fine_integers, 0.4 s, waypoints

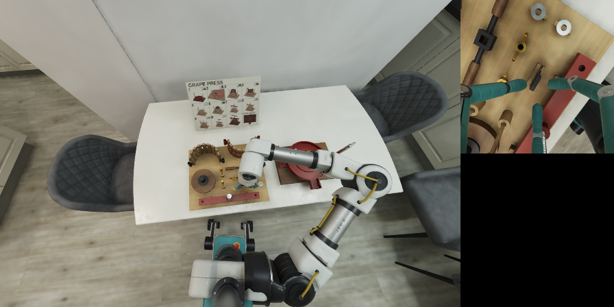R 435 -66 857, 0 0 -100, -99 -14 0, 34, tips 0 -23 199, 20 12 200, -20 12 200. Base. Camera 269 -3 1648, 39 2 -92, 4 -100 0
43477,-6605,85718,-23736,20540,-33,3416,0,-2315,19932,2039,1166,19977,-2050,1211,19977,0,0,0

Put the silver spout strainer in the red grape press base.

43561,-6671,82067,-23853,20465,88,3412,0,-2389,19984,1976,1135,19935,-1993,1181,19935,-1,-2,1
